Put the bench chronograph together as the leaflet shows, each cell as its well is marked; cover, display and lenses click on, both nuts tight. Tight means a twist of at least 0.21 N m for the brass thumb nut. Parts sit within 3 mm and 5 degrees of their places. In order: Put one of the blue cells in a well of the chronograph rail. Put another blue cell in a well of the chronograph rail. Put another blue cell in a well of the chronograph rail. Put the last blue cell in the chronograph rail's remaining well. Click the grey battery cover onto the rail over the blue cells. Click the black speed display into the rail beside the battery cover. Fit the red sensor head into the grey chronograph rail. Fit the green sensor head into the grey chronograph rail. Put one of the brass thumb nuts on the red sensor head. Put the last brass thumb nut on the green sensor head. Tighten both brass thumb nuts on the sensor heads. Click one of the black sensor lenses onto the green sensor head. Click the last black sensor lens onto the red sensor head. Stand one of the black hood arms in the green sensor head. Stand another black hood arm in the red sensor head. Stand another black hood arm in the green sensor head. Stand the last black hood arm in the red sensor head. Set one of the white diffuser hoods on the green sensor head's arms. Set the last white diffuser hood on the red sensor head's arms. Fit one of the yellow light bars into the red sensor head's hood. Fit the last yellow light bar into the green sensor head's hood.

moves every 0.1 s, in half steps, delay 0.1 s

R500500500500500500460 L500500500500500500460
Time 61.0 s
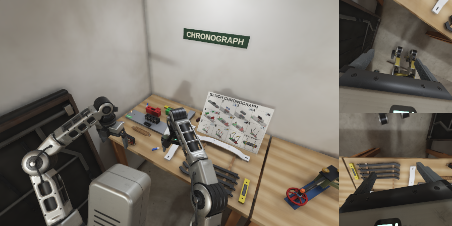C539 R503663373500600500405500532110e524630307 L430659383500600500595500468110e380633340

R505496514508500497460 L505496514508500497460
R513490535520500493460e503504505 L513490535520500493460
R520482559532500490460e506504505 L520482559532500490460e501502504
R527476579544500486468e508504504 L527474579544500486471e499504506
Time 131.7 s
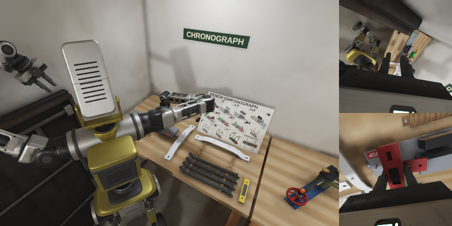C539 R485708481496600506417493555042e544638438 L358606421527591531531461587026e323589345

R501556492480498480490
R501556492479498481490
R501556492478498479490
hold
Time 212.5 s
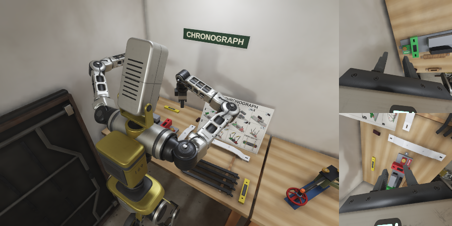C539 R514658465503596527496527404042e562626403 L427659539482597514547521414042e392605473

B494500455
L504500499 B492500446
R502498499 B491501438
R502498499 B491501431
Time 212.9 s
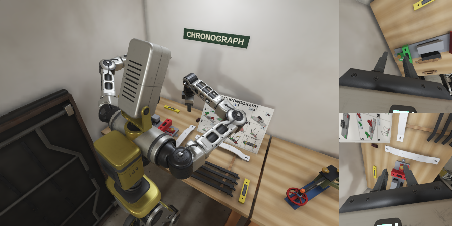C539 R526658453507596526483527405042e564626387 L450659539484597517534521408042e405604479

R502500499 B490501426
B489500424
L502498499 B489501424
B490501425
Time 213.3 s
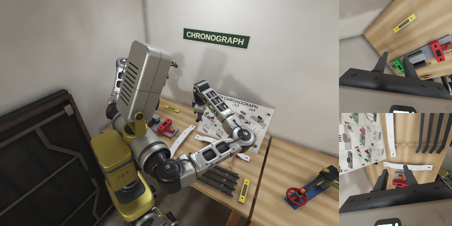C539 R540658432512596524462527412042e562626360 L485659533488597520513521403042e427604484

B490501429
B491500434
L497500500 B492500442
B494500451
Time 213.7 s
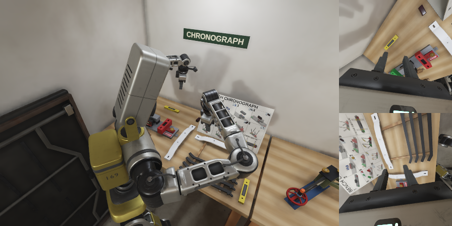C539 R549658410517596521444527421042e555626334 L517659520493597522492521403042e450604484

R500500503 B495501461
L500500503 B496501473
L497500502 B498500485
R500500503
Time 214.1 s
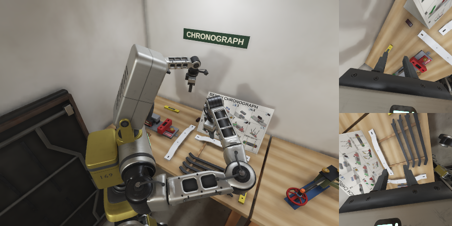C539 R551658399519596519436527428042e548626320 L531659512495597523482521404042e462604482

R500500503 L498500501
hold
hold
hold
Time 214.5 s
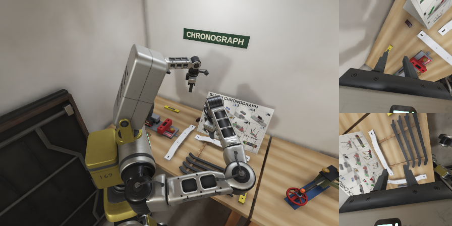C539 R551658399519596519436527428042e548626320 L531659512495597523481521404042e463604482

hold
hold
L470504506505496504520
L437506515513490508500
L408504529523486511500
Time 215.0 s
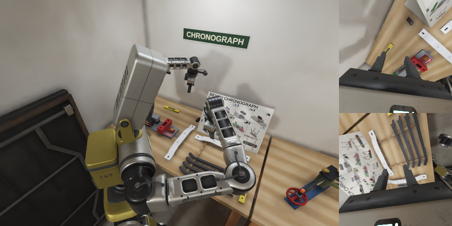C539 R551658399519596519436527428042e548626320 L526660513493596525483524404061e461604483

L390502542530482515500
L383500554534478517500
L386498564540476518500
L391498578546474519500
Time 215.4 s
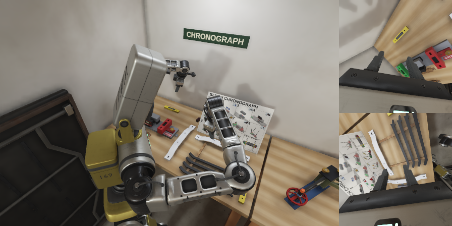C539 R551658399519596519436527428042e548626320 L503660522478587545493544411062e445606486

L397498586549472517500
L402502590554470513500
L403506591557468511500
L402512587557466508500
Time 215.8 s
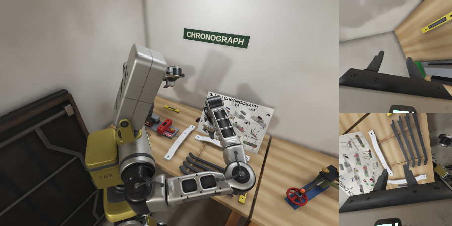C539 R551658399519596519436527428042e548626320 L481660540459562566503574433062e435611488

L399518575554466503500
L391530551544466496500
L390540522529468489500e465506496
L395546487511472485500e474454481
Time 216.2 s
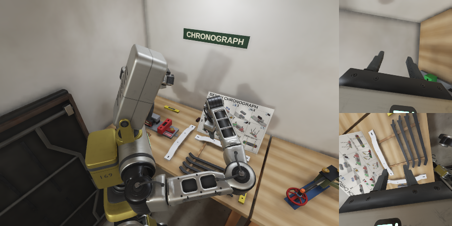C539 R551658399519596519436527428042e548626320 L459666554441539571517592464062e429620490

L398546460497476482500e472432471
L404550438483482480500e463434465
L410552422474486481500
L419550410466488483500
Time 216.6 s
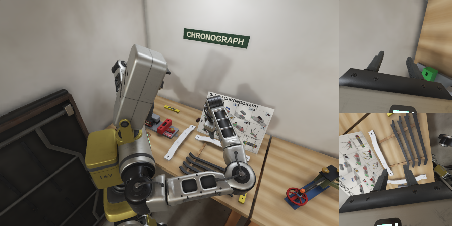C539 R551658399519596519436527428042e548626320 L438676544437550560534587464062e422608485

L429552403460490485500
L435552399457492484500
L440552395455494485500
L446554393452496488500
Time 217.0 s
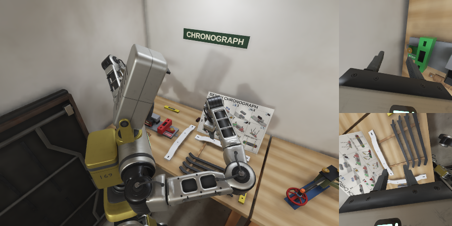C539 R551658399519596519436527428042e548626320 L422688523441572537547568444062e413598475

L451556393450498489500
L452556392449500490500
L452556392449500490500
L452558394445500492500
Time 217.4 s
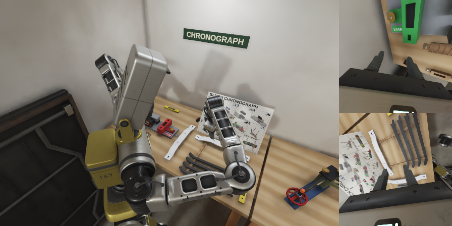C539 R551658399519596519436527428042e548626320 L411700499448585507552539424062e407595469

L450556403444500493500
L455544424450500496500
L463530448462500498500
L477514472479500498500
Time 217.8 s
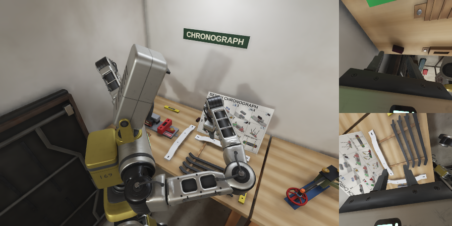C539 R551658399519596519436527428042e548626320 L401711480451584475553505416062e406599472

L493504490493500500500
hold
hold
hold
